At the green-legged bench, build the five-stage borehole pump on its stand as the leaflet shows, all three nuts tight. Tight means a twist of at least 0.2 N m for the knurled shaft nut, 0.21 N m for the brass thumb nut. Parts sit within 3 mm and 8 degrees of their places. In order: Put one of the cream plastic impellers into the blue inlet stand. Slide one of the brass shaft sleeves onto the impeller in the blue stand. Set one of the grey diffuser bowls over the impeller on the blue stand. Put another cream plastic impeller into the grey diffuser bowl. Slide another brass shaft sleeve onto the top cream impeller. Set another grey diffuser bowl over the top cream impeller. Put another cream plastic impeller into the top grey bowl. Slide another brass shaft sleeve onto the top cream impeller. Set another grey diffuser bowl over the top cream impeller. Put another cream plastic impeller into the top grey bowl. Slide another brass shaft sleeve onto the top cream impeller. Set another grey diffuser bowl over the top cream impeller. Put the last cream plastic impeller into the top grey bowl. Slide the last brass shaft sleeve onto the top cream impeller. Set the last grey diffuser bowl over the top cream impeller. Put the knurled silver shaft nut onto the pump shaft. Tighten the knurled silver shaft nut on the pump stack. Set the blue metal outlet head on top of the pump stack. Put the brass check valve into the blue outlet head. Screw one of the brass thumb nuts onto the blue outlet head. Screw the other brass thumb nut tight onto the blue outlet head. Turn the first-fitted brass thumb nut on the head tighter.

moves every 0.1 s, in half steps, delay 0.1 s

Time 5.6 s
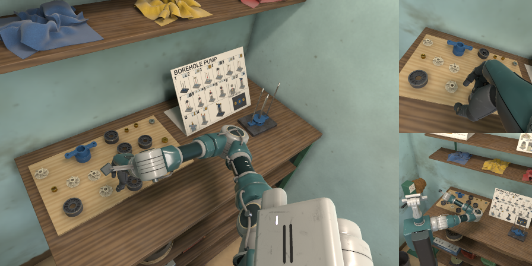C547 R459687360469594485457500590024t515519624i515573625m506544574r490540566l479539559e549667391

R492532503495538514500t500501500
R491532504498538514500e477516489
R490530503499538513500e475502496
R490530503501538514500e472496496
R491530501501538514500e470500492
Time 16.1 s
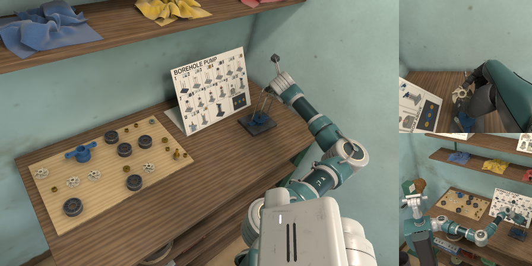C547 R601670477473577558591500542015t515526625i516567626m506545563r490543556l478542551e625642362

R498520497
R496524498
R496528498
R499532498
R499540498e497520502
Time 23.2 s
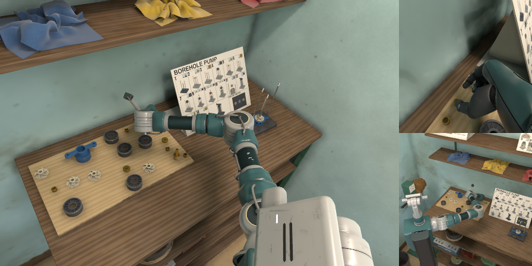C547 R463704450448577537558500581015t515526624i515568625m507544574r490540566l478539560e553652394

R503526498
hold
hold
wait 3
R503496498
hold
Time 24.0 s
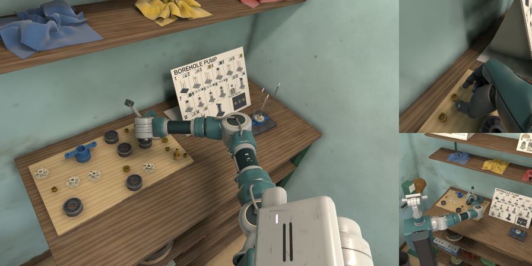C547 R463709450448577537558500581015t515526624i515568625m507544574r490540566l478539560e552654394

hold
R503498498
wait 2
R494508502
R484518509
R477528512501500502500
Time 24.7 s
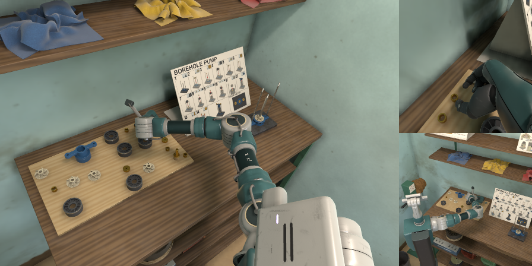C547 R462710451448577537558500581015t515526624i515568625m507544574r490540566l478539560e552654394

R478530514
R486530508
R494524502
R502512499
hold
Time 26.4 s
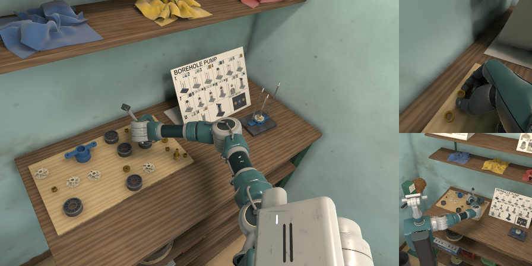C547 R458718454447576537558500581006t516531625i516560625m507544573r490540565l479539559e545659392

Rt500506498i501495499m500500497r500500497l501500497
Rt499505499i500497499m500500497r500500497l500500498
Rm500500497l500500498
Rm500500497r500501498l500501498
R503498498i501496499
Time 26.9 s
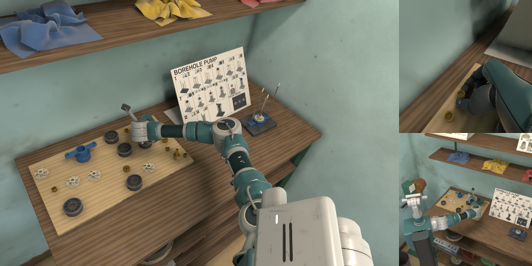C547 R458718454447576537558500581006t516531625i516560625m507544568r490540561l479539555e545659392

R515488494500502500500
R533474488
R555454485500504500500
R572440480501506502500
R584434479501508502500t501505498i500495498r499501499
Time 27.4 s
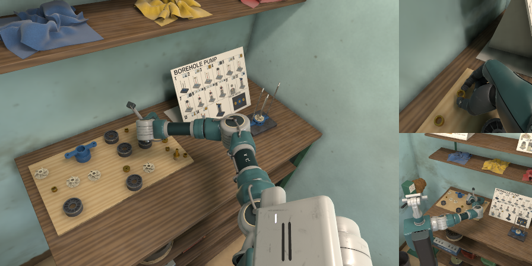C547 R466712452448577539560500580005t515532625i516560625m507544567r490541560l479540554e551655394

R586434480500508500500t501506498i500494498m500500499
R589434483500508500500t502507498i501493498m500500498r500501498l500501499
R591436486500508500500t501508498i501492498m500500497r500501498l500501498
R593436489501508502500t501510497i501491497r500501498
R594438494501506502500t501511497i502490497m500501498r500501498l500501498e584458479
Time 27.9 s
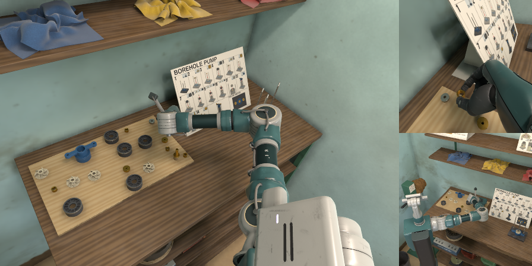C547 R488696448451576543566500575005t516532624i516559625m507544565r490542558l478541553e572642393

R596442500501508502500
R596446507501508502500t501510497i502491497
R597452519501508502500t500506498i500494498
R597458529502508503500t500504499i500495499m500499501r500500501l501499501
R597462536504508502500m500499502r500499502l501499502
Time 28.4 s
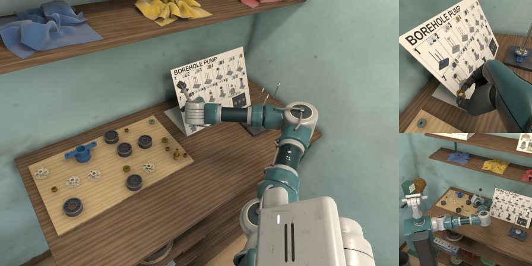C547 R513682450452574547571500571005t516532624i516559625m507545563r490543557l478542551e593631386

R597462539503506500500e558476461
R596462537500506500500m499500502e555480460
R596460537500506500500e546480462
R596456534499508498500e542480462
R595454532498508497500e536482464
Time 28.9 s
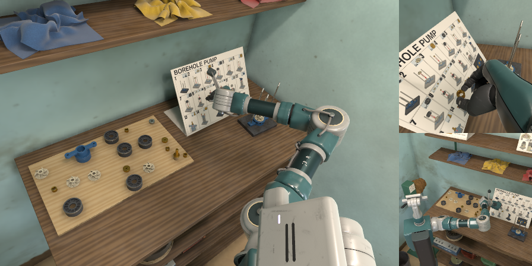C547 R538673460455573551575500567005t516531624i516559626m506544566r490542559l479541553e608624375

R592454532496506495500e531484468
R591456530496506495500e526486471
R594460528496506498500
R595468525496506498500
R595474522499506498500
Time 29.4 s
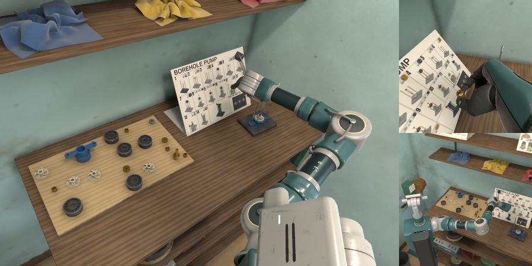C547 R562662468459576550578501562005t516531624i516559626m506544566r490542559l479541553e616620366

R594480521e521502478
R594484521502504499500e520508480
R593490519500506500500e517512485
R591494516500506500500
R587496514502506499500
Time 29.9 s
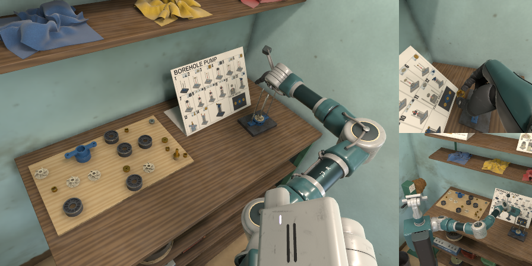C547 R587658474462577552581501559005t516531624i516559626m506544566r490542559l479541553e622619359

R569496510502504499500
R547498508
R524498502
hold
R496498498
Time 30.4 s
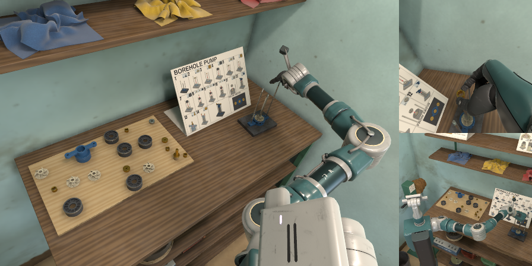C547 R601658476463577553582500557005t516531624i516559626m506544566r490542559l479541553e625621357

hold
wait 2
R496500498
R493500497
hold
hold
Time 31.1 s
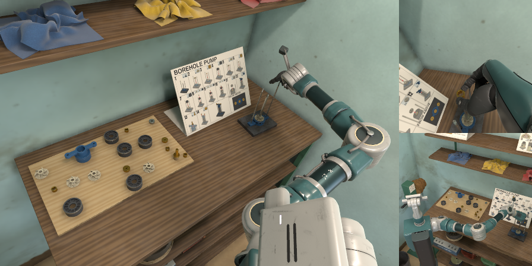C547 R601659476463577553582500557005t516531624i516559626m506544566r490542559l479541553e624621357

hold
R500518497
R503538498500502500500
R502552499e501530512
R499554498
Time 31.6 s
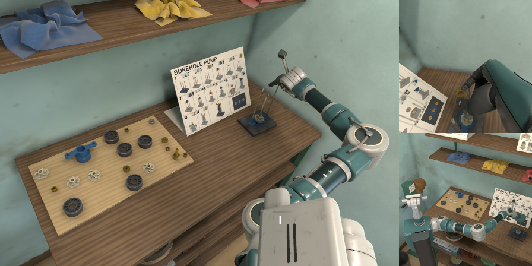C547 R601664476464577553583500556005t516531624i516559626m506544566r490542559l479541553e625622357

R497544500
R498530497
R498520497
R498518497
R496522498
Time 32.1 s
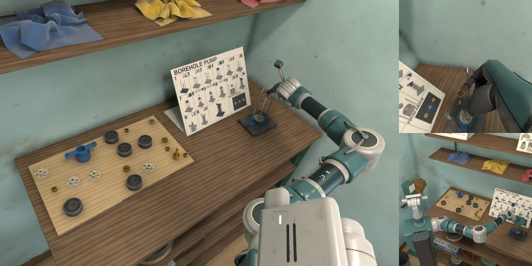C547 R601673477464577553583500556005t516531624i516559626m506544566r490542559l479541553e625626358

R496526498
R496530498
R498536497
R498552497e498530511
R498568497e498542514
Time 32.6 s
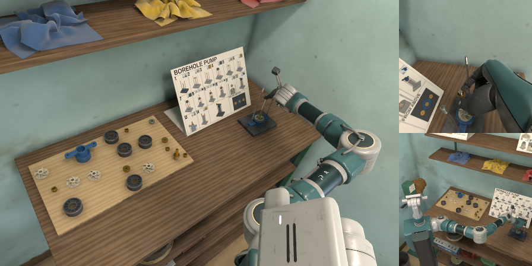C547 R601681477464577553583500556005t516531624i516559626m506544566r490542559l479541553e625629359

R499586498e496552515
R497592500
R496582498
R498564497
R498544497t502506499i501494498r500500501l500499501
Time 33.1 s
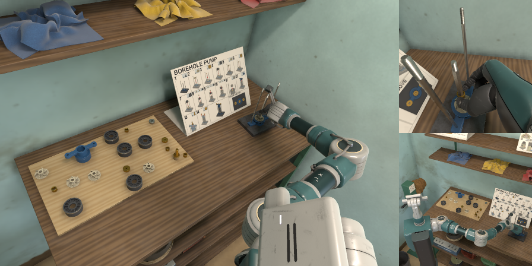C547 R601702476463576553582500557005t515531624i516559626m506544566r490542559l479541553e625640361

R496526498t501504499i500496498l500500501
R498510497t500501500i500499500r499500500l500501500
R499502498t499500500i500501500r500500499l500501499
Rt500499500i500501500
Rt500498500i500502500
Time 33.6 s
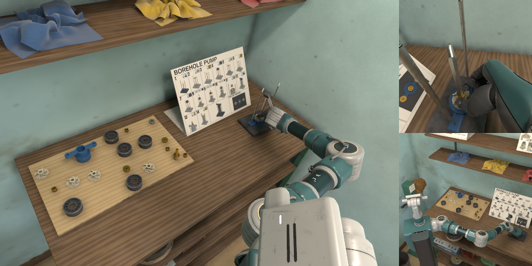C547 R601707476463576553582500557007t515530625i516560626m506544566r490542559l478541553e624643362

Rt500497500i500503500
Rt500496500i499504500
Rt500498500i499505500m500500502r500500502l500500502
Rt500501500i499503500m500499505
Rt500501500l501498503
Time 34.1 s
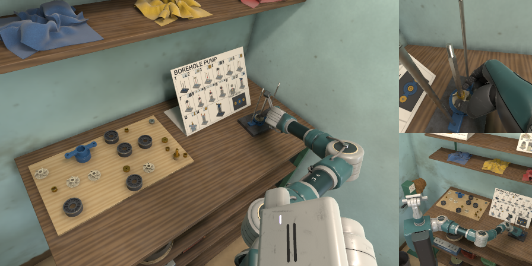C547 R601707477463577553583500556013t515526625i515565626m506544567r490542559l478541554e624643362

Rm500500505r500500502l500499503
Rm500500502
Rm500500502r500500502l500500502
Rm500500502r500500502l500500502
hold
R498496497r499500502
R501480492l501499501
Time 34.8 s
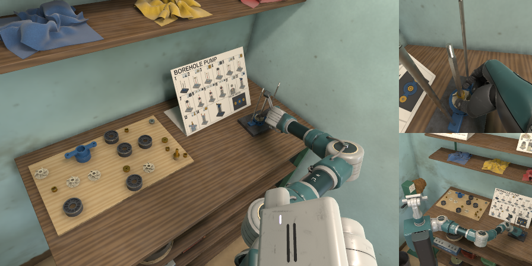C547 R601707477463577553583500556012t515527625i515566626m506543574r490542564l478540558e624643362

R505456484
R511428477r500499501e515464477
R510406476e514452475
R505392484e506442481
R499386491r500500501e499440486
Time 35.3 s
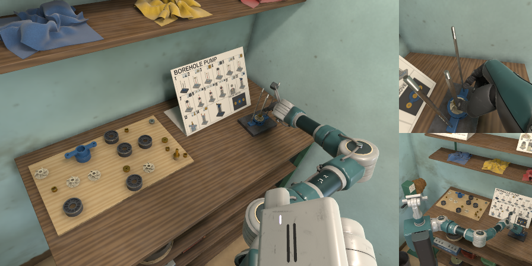C547 R604691472464577553583500556012t515527625i515566626m506543574r490541565l479539559e628636357

R495384496e495444489
R488386497500498500500t500498500i500502500r500500501e491450494
R465404486500496500500t500493500i500507500e491458494
R434428474500494500500t500487500i500513500e492468496
R407462464500492500500t500483500i500517500e491478501
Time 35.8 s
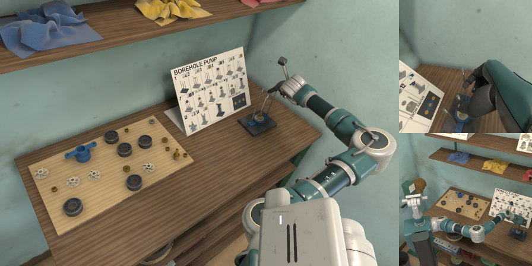C547 R600665471463577552582500558018t515524625i515570626m506543574r490540566l479539559e627621353

R396490459500492500500t500484500i500516500e490488510
R391510458500492500500e489498515
R391516458501492502500
R392526457501492502500
R395532457500490500500
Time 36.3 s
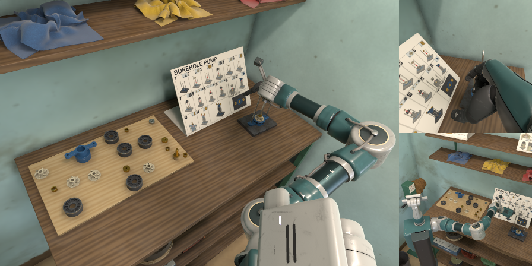C547 R573664461459576550578500563045t515506625i515588626m506543574r490540566l479539559e625617355

R396540459500490500500e475516540
R397544461500492500500e471520545
R397546461500492500500e465522550
R399546459500492500500e459520552
R399546459500492500500e455524554
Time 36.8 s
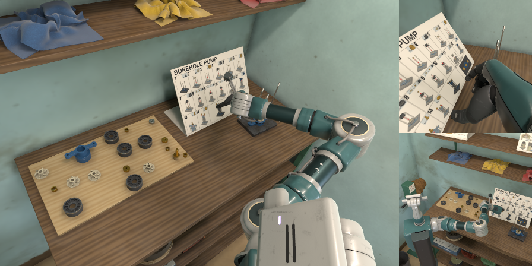C547 R547674451456576547573500569046t515505625i515588626m506543574r490540566l479539559e618620364

R400546461500492500500e447524556
R400546461500492500500e444528555
R401546458500492500500
R401546458500492500500
R401546458500492500500
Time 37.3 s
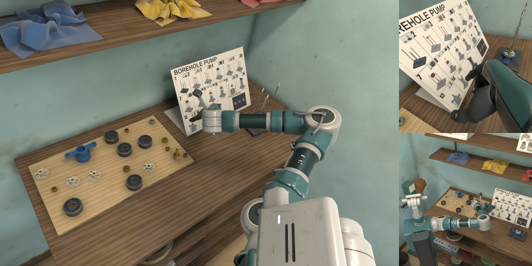C547 R522686441453576544568500573046t515505625i515588626m506543574r490540566l479539559e605627378

R399544459500492500500
R399544459500492500500
R402546460500492500500
R404546459500492500500
R406544459500492500500
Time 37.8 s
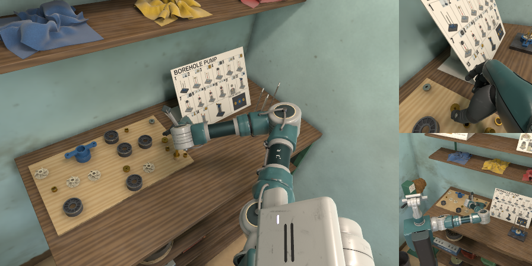C547 R496698431450577541563500578046t515505625i515588626m506543574r490540566l479539559e584636390

R411540463500492500500
R432532470500494500500
R452522478500496500500
R478510486
hold
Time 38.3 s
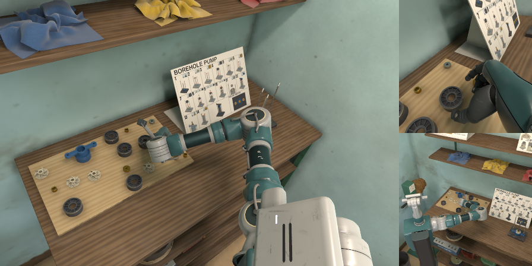C547 R478707424448577538559499581046t515505625i515588626m506543574r490540566l479539559e566647394

hold
hold
hold
R503498498
R506498498
hold
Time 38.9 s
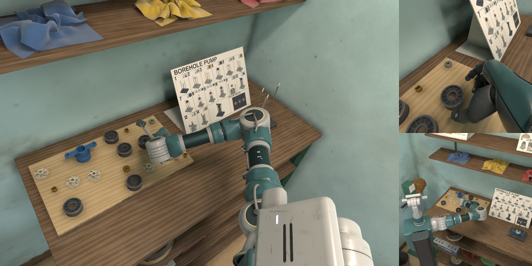C547 R478707424448577538558499581046t515505625i515588626m506543574r490540566l479539559e565647394

hold
hold
R492506503
R484516509498498501500
R478526514
R478530514
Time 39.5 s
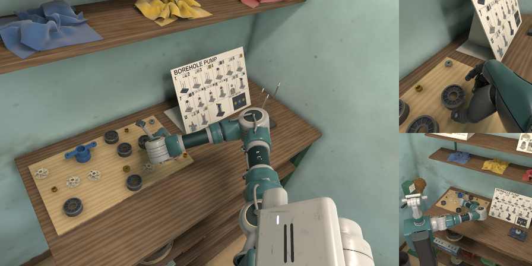C547 R476708425448577537558500581046t515505625i515588626m506543574r490540566l479539559e564648394

R485530506501500502500
R494524502
R502514499
hold
hold
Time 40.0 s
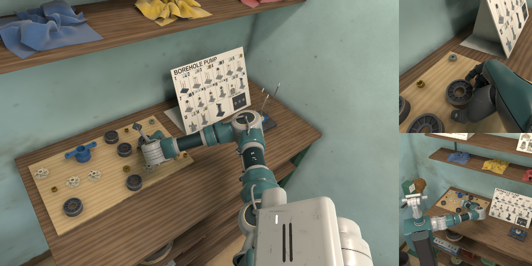C547 R473715428447576537558500582046t515505625i515588626m506543574r490540566l479539559e560651394

Rt500501500i500499500
Rt500503500i500497500
hold
Rt500503500i500497500
Rt500503500i500496500
hold
Rt500503500i500496500
Ri500496500
Rt500503500i500496500
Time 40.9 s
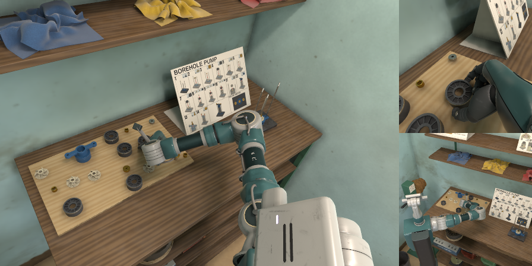C547 R473715427447576537558500582038t515510625i515582626m506543574r490540566l479539559e560651394

Rt500503500i500495500
Rt500499500i500500499
Rt500503499i500496499r500500499
R500498497t500508499i501492499m500500497r500500497l500500498
Rt500512499i501489499l501500497
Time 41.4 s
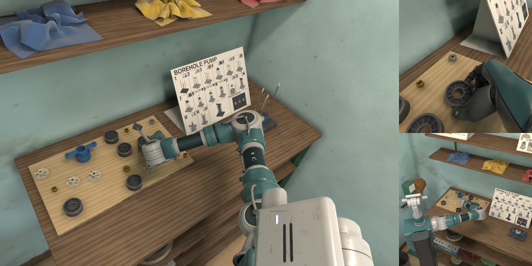C547 R473715427447576537558500582035t515511624i515579625m506543574r490540566l479539559e560651394

Rm500500497r500500497
Rt501513499i501488499m500500497r500500497l501501497
Rm500500497
Rm500500497r500500497l500500498
Rm500500497r500500497l500500498
R503494498
R504478499m500500497r500501497l500501498
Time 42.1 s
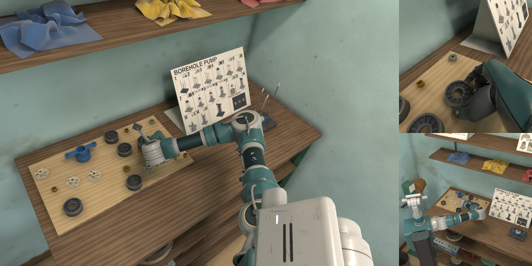C547 R473715427447576537558500582033t515513624i515578625m506544568r490540560l479540554e560651394

R511460502
R538448512500504500500m500500497l500501498
R568446522500506500500
R587444531500508500500m500501498r500501499l500501499
R592446532500508500500
